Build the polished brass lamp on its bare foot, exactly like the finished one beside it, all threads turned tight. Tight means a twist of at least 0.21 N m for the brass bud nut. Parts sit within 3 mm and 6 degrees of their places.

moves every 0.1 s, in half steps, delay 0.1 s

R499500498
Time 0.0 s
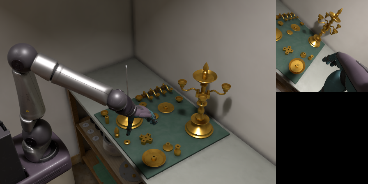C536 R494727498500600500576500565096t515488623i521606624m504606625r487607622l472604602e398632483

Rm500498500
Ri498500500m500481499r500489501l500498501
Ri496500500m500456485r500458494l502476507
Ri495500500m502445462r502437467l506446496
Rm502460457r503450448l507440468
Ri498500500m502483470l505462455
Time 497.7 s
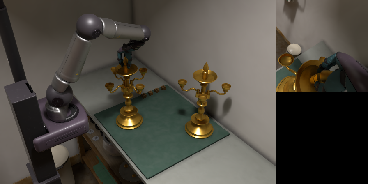C536 R477717607500600500431500572020t516526624i524560625m506562626r490540560l479540555e449628531

R506498500502642499500t499508498i499497499m500495498r500501497l500501498
R506498498501640497500l500500498
R507498495501636497500l500501498
R507498495501616497500t499510498i500496499m500494498r499501499l500501499
R507498495502592499500t499511497i500495498
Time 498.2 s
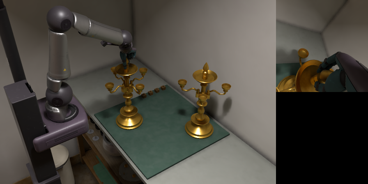C536 R477717607500600499518501598020t516526624i523560625m506563625r490541557l479541551e423619529

R504498494502574499500t499512497i499494498m500492497r500501499
R504498494502564499500r500501499
R504498494501560497500
R502498495500558500500
R502498495500558500500
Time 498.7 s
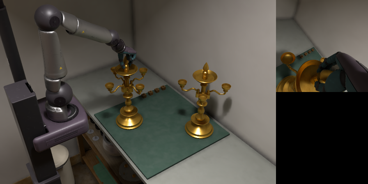C536 R478717607500600500563500578019t516527624i524560625m507563626r490543556l478542551e412617530

R504498494500558500500
R504498494499558498500
R504498494499564498500
R504498494499576498500
R504498492499590498500e527502533
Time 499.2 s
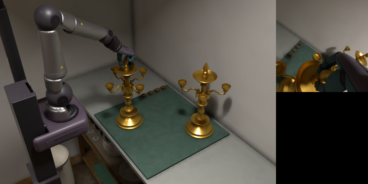C536 R478717607499600500588501547019t515527624i524560625m507563626r490543556l478542551e411617530

R504498492499604498500
R504498492499620498500
R503498490499632498500
R503498490499638498500
R500498489499642498500t498513497i499496499
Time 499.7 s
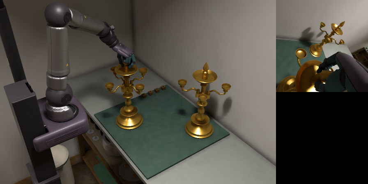C536 R478717606500600501596501474020t515526624i524559625m506561625r490543556l478542551e419618539

R499498490498642501500
R497498491498644501500
R495500491499642503500
R494498494499630503500t501514496i500498499
R494498494499606503500
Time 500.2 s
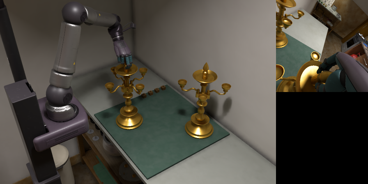C536 R478717606501600501534500406020t513525624i524558625m506561625r490543556l478542551e430625557

R494498496499576503500
Rt503514497
R497498497501520502500
hold
hold
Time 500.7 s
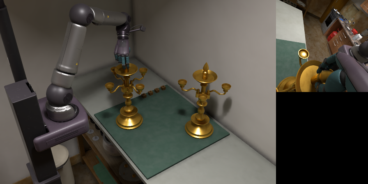C536 R478717605501600499493499400020t514525624i524559625m506561625r490543556l478542551e436630564

hold
Rt501511498i499498500m500495498
R499498496503498501500t500504499i500499500m500498499
R499498496503494501500t500499500i500501500m500501500
R499498496502490499500t500497500i500503500m500503500
R499498496500478500500t500496500i500505500m500504500e499498492
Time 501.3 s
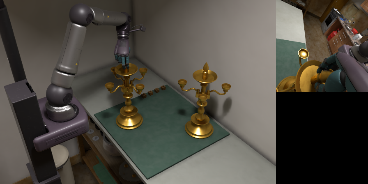C536 R478717605500600500493500400023t514523624i524560625m507562626r490543556l478542551e436630564

R499500498500462500500
R501500497500436500500t500499500i500506500m500505500r500499501l500499501
R501498497500412500500t501503500i500505500r500497503l500498504
R501498497500388500500r500498506l500499503
R502498499500372500500i500502500l501499505
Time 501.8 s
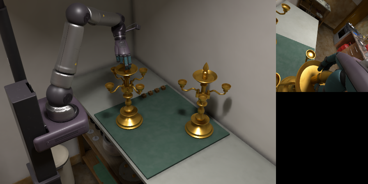C536 R478717605500600500530500404031t514522624i524568625m507569626r490540558l478540554e433628560

R502498499500364500500t500502500r500500503l501499504
R502498499499360498500t500503500r500500502
R500498500499358498500r500500502
R497498499499358498500
R497498499499366498500
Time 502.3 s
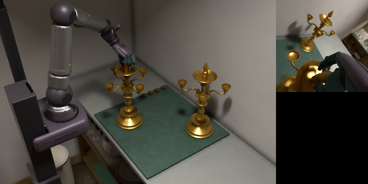C536 R479717606499600500594501466031t516523625i524569625m507569626r490540564l479539558e422620545

R499498496502376499500t499503499
R499498498502390499500t499503499
R499496498502410499500
R502496499504426499500t499502500
R502496499504436499500
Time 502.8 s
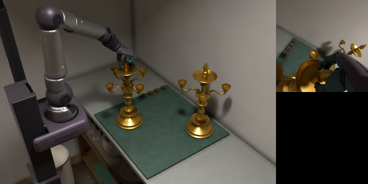C536 R478717606499600499589501546029t515525624i524569625m507569626r490540564l479539558e411617531

R502496499504440499500
R502496499501442497500
R501498497501442497500t499500500
R501498497501442497500t499500500
R501498497502442499500t500499500
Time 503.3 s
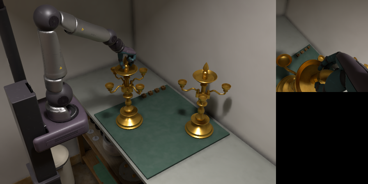C536 R478717606500600499567501574029t514525624i524569625m507569626r490540564l479539558e410617530

R500498500502442499500e533502497
R500498500500430500500
R498498501500412500500
R497498499502392499500
R496496499503376501500r500500501l500500501
